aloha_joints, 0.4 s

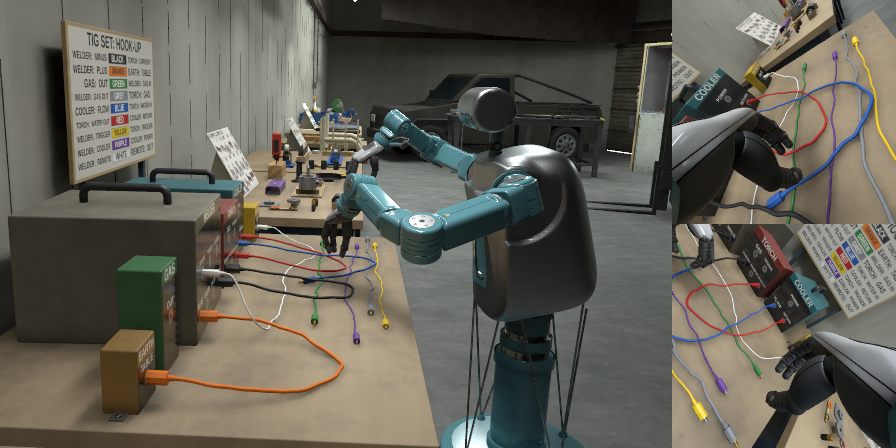R joints 118 72 -73 126 82 -86 36, 488 -296 1013, 4 -14 -99, 96 27 0, 30, tips 15 24 124, 23 69 125, 6 69 126. L joints 87 37 -66 107 70 -68 14, 555 71 879, 2 -3 -100, -62 78 -4, 31, tips 15 -24 124, 24 -70 126, 6 -70 125. Torso joints 171. Base. Camera 506 1811 1324, 3 -98 -21, -100 -4 3
[1.517, 0.646, -1.153, 1.867, 1.225, -1.189, 0.249, 0.33, 0.015, -0.024, 0.124, 0.024, -0.070, 0.126, 0.006, -0.070, 0.125, 2.056, 1.253, -1.279, 2.205, 1.423, -1.508, 0.632, 0.31, 0.015, 0.024, 0.124, 0.023, 0.069, 0.125, 0.006, 0.069, 0.126, 0.171, 0.000, 0.000, 0.000]

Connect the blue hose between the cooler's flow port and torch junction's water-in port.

[1.435, 0.662, -1.175, 1.829, 1.211, -1.106, 0.139, 0.32, 0.015, -0.023, 0.124, 0.024, -0.070, 0.126, 0.006, -0.070, 0.125, 2.056, 1.253, -1.278, 2.205, 1.423, -1.508, 0.632, 0.31, 0.015, 0.024, 0.124, 0.023, 0.069, 0.125, 0.006, 0.069, 0.126, 0.171, 0.000, 0.000, 0.000]
